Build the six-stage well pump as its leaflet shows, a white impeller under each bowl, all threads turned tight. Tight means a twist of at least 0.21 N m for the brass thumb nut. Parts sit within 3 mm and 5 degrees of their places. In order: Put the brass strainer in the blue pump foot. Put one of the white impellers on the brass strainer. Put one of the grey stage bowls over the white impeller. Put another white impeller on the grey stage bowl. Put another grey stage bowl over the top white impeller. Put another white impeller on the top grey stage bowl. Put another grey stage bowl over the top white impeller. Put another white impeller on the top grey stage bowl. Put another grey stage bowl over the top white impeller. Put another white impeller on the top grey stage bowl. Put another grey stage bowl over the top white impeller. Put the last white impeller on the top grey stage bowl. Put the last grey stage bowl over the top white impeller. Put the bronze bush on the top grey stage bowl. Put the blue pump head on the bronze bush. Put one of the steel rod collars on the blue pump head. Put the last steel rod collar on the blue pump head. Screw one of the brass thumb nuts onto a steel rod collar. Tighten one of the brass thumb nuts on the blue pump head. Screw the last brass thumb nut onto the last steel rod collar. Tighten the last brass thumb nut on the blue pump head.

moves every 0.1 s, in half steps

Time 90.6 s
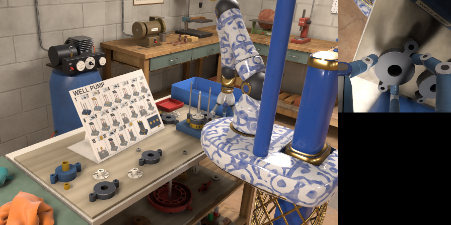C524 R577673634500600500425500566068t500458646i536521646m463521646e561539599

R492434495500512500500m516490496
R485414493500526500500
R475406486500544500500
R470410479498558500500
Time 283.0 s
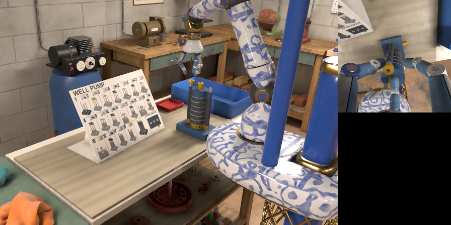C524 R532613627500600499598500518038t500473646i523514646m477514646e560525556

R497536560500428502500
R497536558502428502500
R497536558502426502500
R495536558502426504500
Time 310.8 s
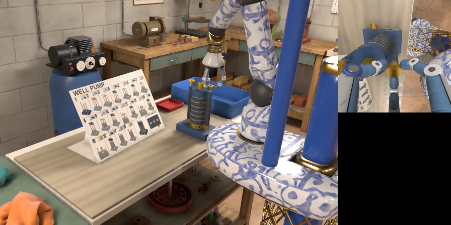C524 R553619602500600500541500409028t500477645i518510645m479510645e568518532

R500500500500392500500t500501500
R502500500500378500500t500500501i502501500
R502500500500376500500
R500500500500376500500i502501501m499500501
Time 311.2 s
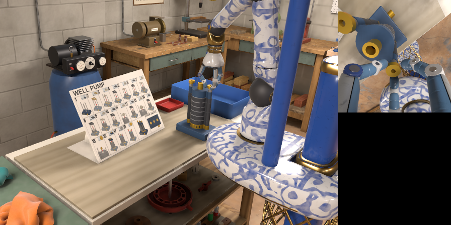C524 R553619602500600500596500473030t500477646i519511645m480511645e579516536

R498498500500376500500
R500498502500376500500t500499500i502501501m499501501
R500500500500376500500
R500500500498376500500t500499500m500501500
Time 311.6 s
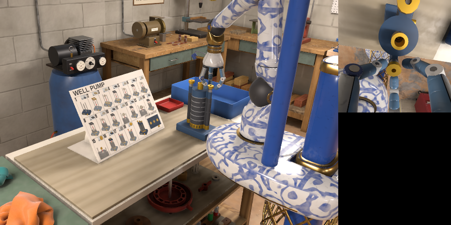C524 R553619602500600500581500558032t500476646i521512646m479511646e585516539

R500500500498376500500t500499500
R500500500498374500500t500499500m499501500
R500500500500374500500t500499500i501501500
R500500500500374502500
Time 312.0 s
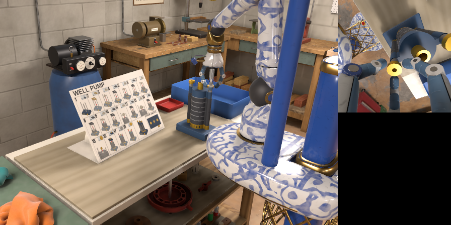C524 R553619602500600500505499600034t500475646i521513646m478512646e585516540

R500500500498376500500
R500500500498376500500
R500498500500376500500
R500498500500374500500
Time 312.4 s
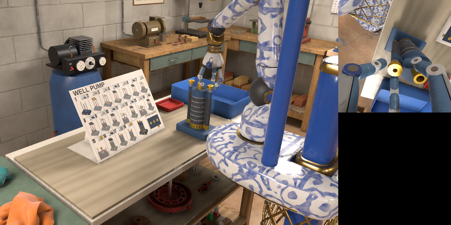C524 R553619602500600500425500567035t500475646i522513646m478512646e586516540

R500500500500376500500
R498500500498376500500
R500500500500376500500
R502500500500374500500
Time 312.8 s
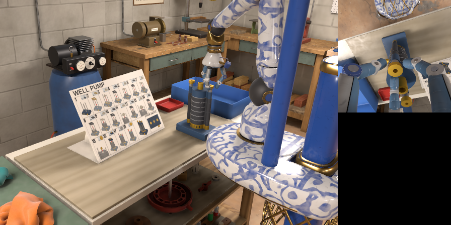C524 R553619602500600500401500483035t500475646i522513646m478512646e586516540

R502500500500374500500
R500500500500374500500
R498500500500376500500t500504500i497498500m504499500
R500500500500376500500
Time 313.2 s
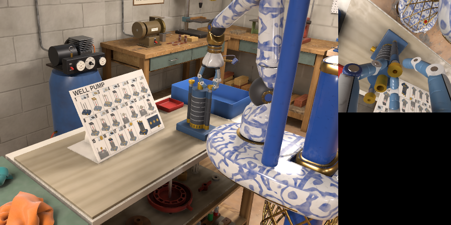C524 R553619602500600500452500412032t500477646i521512646m479512646e586516540

R500500500500398500500t500504500i496498500
R500500500500446500500t500504500i496498500m504498500
Rt500499500i500499500m501500500
Rt500505498i494496497m507496497
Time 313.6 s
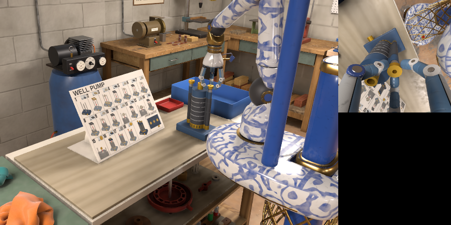C524 R552619602500600500485500401024t500481646i517510646m482510646e586516540

R500500500500500500500t500510495i486492493m515492492
Rt500511495i485492492m515491492
Rt500513494i483490490m518489490
R502498500500522500500
R502498500500566500500
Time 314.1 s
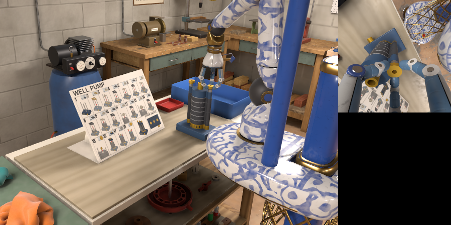C524 R553619602500600500480500402021t500482645i516509645m483510646e586516540

R500498500500602500500i484491491
R500498502500616498500t500514493i481490489m520488488
R502498502500618498500t500516492i479489487m522486486
R502498502502618500500t500517491i476488485m524485484
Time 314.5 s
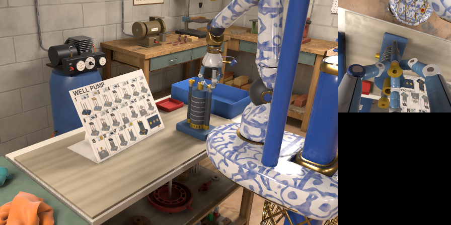C524 R552619602500600500412500453021t500483645i517509645m484511645e585516540

R502498502502618500500m523485485
R502498502500618500500m522485485
R500498502500618500500t500516492i477488486
R502498502500618500500
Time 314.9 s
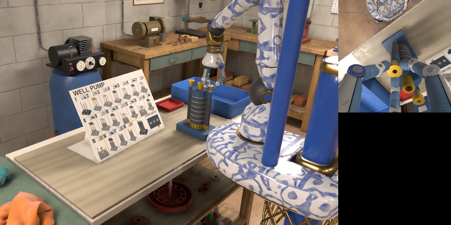C524 R552619602500600500406500535021t500483645i517509645m484511645e586516540

R502498502500618500500i477489486m520485486
R502498502500618500500
R502498502502618500500
R504498502502618500500t500516492i478489487m519485487
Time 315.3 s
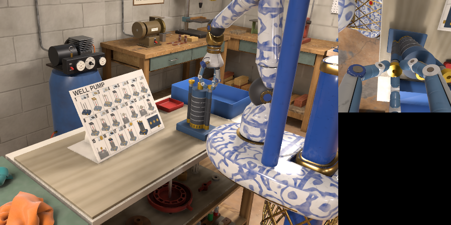C524 R552620602500600500464500593021t500482645i517509645m485510645e585516540

R504498502500618500500i478490487
R504498502500618500500
R502498500502618500500t500516492m518486488
R504498500502618500500
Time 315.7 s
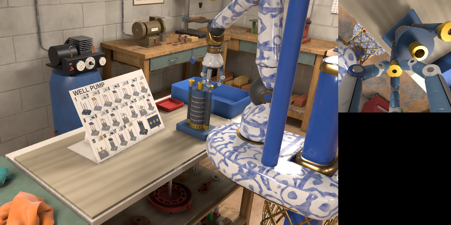C524 R552620602500600500537500593021t500482645i516509645m484510645e586516540

R504498500500618500500t500515492i479490488
R504498500500618500500
R502498500500618498500i480491488m517487489
R502498500500620498500
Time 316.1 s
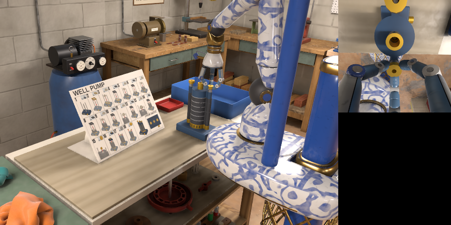C524 R552620602500600500597500524021t500481646i516509645m484509645e586516540

R502498500500620500500t500517491i480491488m518487488
R502498500502618500500i479490488m520487487
R502498500500618500500
R502498500500618498500
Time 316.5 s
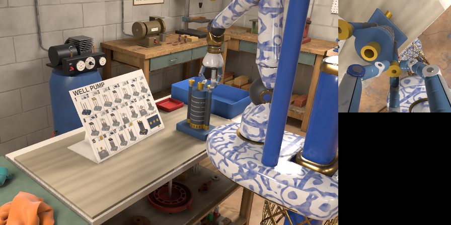C524 R552620602500600500588500452021t500482645i515509645m483509645e586516540

R502498500500600498500t500510496i488494494m512492494e492500495
R500498500500560500500t500501500i499499500m501499500e485500491
R500498500500526500500t500499500i501500500m500501500
Rt500498500i501501500m499501500e491500493
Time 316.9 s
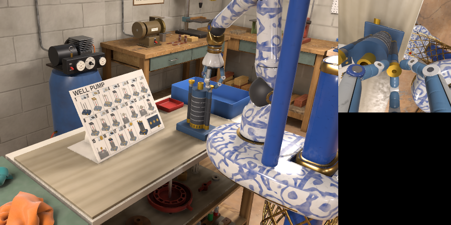C524 R553619602500600500555500417024t500481646i517509646m482510646e584516539

Rt500498499i501501499m499500499
R500500500500500500500t500498499i502501499m499500499
Rt500498500
R500500500500478500500
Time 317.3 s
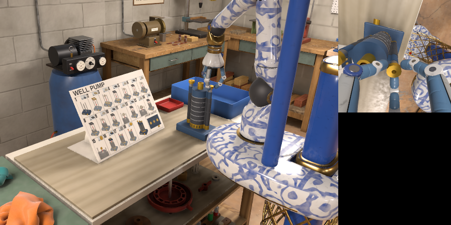C524 R553620602500600500555500417028t500478645i518510645m480511646e583516539

R500498500500430500500
R500498500500392500500i501501501
R500500500500378500500t500499500i502501501m499501500
R500500500500376500500t500498501m498502501
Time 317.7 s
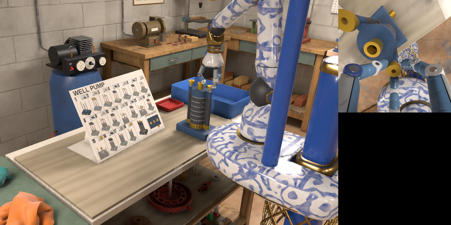C524 R553619602500600500597500477030t500477646i520511645m480511646e584516539

R500500500500378500500i502501501
R500500500500376500500
R500500500498376500500t500499500
R500500500498376500500
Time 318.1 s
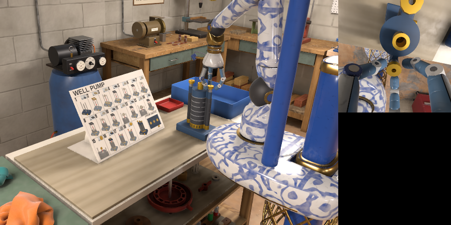C524 R553619602500600500579500561033t500475646i521512646m478512646e585516540

R500500500498376500500i501501500
R500498500500376500500
R500498500500374500500
R500500500498376500500
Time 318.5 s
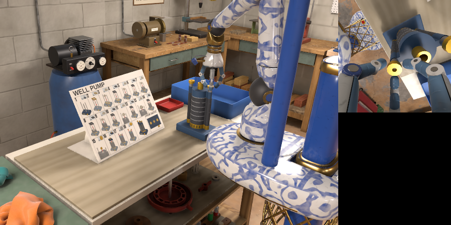C524 R553619602500600501512499599034t500475646i521513646m478512646e586516540

R500500500498378500500i501500501
R500500500498376500500
R502500500500376500500
R500500500500374500500
